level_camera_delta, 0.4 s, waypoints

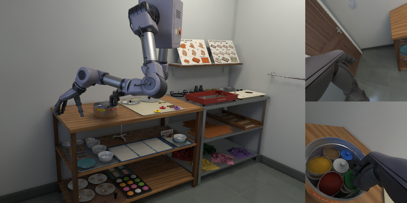R -294 523 1893, -7 100 4, -68 -8 73, 5, tips 15 37 124, 21 58 126, 5 56 125, -12 42 56, -28 40 51. L -388 362 1168, 0 100 0, 96 0 -28, 96, tips 15 12 123, 26 -105 124, 5 -106 125, -16 -106 122, -40 -102 103. Base. Camera 593, 1 24 97, 100 -3 0

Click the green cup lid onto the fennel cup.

R505519497500500500495t504526489i499485494m500488494r500500500l500499500 L500500500 B500500500
